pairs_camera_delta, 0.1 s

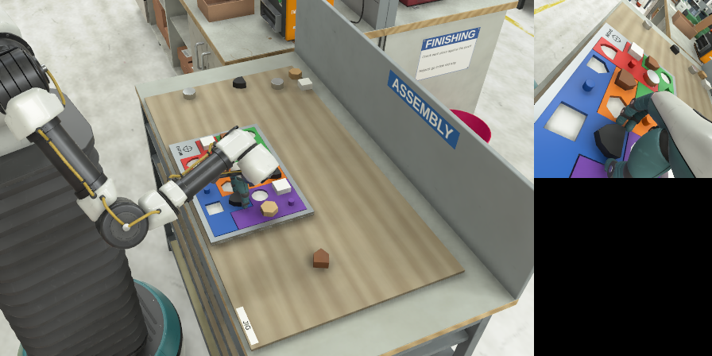R -66 46 1386, -2 72 69, -29 -67 69, 46, tips 15 16 124, 24 78 126, 6 77 125, -10 40 59, -22 40 54. Base. Camera 1021, 0 -73 -68

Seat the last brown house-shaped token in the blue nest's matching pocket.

position x=+0 y=-7 z=-7 rotation rx=+0.0 ry=+0.3 rz=+0.4 grip=+1 thumb thumb_x=+0 thumb_y=+0 thumb_z=+0 index index_x=+0 index_y=+1 index_z=+0 middle middle_x=+0 middle_y=+0 middle_z=+0 ring ring_x=+0 ring_y=+0 ring_z=+3 little little_x=+1 little_y=-2 little_z=+3 | base forward=+0 left=+0 turn_left=+0.0
